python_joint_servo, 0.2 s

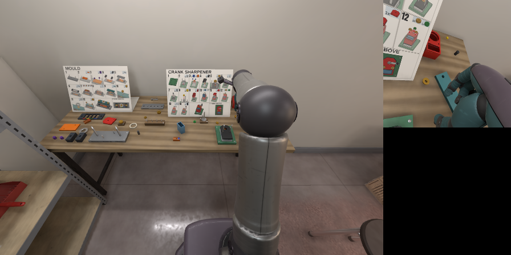R joints -5 30 -16 77 -13 42 35, 666 -101 941, -1 -1 -100, 83 -56 0, 20, tips 15 23 125, 15 71 126, 7 43 75, -10 40 66, -22 39 60. Torso joints 529. Base. Head 0 45. Camera 24 154 1417, 71 0 -71, 0 -100 0
arm.servo_j([-0.092, 0.525, -0.279, 1.347, -0.235, 0.728, 0.606])
arm.gripper.move(0.020)
arm.move_thumb(0.015, 0.023, 0.125)
arm.move_index(0.015, 0.071, 0.126)
arm.move_middle(0.007, 0.043, 0.075)
arm.move_ring(-0.010, 0.040, 0.066)
arm.move_little(-0.022, 0.039, 0.060)
torso.move(0.529)
base.move(0.000, 0.000, 0.000)
head.move(0.001, 0.782)

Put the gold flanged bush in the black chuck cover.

arm.servo_j([0.105, 0.576, -0.103, 1.289, -0.114, 0.646, 0.257])
arm.gripper.move(0.019)
arm.move_thumb(0.015, 0.023, 0.124)
arm.move_index(0.015, 0.070, 0.125)
arm.move_little(-0.021, 0.039, 0.059)
